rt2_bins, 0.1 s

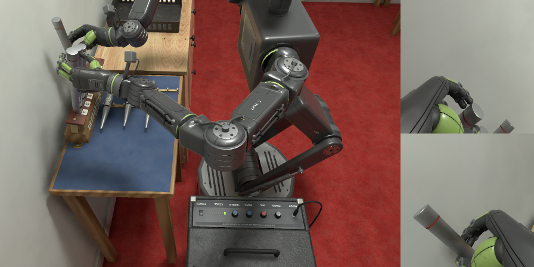R 675 -33 1077, 87 38 -32, 40 -92 -1, 20, tips 15 27 124, 23 61 125, 7 62 125, -10 43 56, -22 42 51. L 622 113 1147, 49 -87 1, -86 -48 -17, 36, tips 15 -21 124, 23 -72 125, 6 -73 125, -10 -40 66, -22 -39 59. Base. Camera 356 858 1717, -8 -61 -79, -99 11 1

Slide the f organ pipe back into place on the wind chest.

0 128 128 128 128 128 128 242 128 128 128 128 128 128 128 128 128 128 128 128 128 128 128 128 127 128 128 128 128 158 128 128 128 128 128 128 128 128 128 128 128 128 128 128 128 128 128 128
